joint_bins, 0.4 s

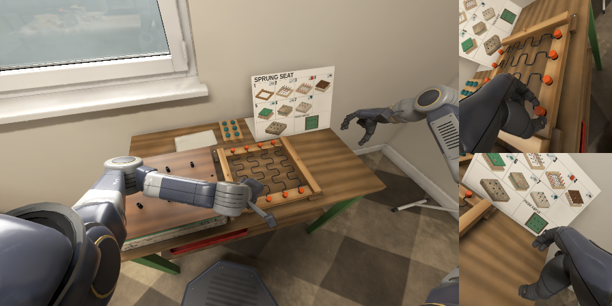R joints 48 80 -68 53 83 -68 -26, 654 -354 170, 0 0 -100, 90 43 0, 72, tips 15 3 125, 23 90 126, 6 91 126, -10 40 66, -21 39 60. L joints 28 58 -103 117 22 -80 68, 369 -14 45, 0 0 -100, -90 43 0, 10, tips 16 -30 124, 16 -65 126, 7 -45 62, -10 -43 56, -22 -42 51. Torso joints 514. Base. Head 11 50. Camera 110 14 611, 63 13 -77, 19 -98 0

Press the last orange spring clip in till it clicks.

128 128 128 128 128 128 128 193 128 128 128 128 128 128 128 128 128 128 128 128 128 128 128 123 132 140 129 138 123 124 38 128 129 128 127 127 128 127 128 134 128 130 133 128 130 133 128 128 128 128 128 128
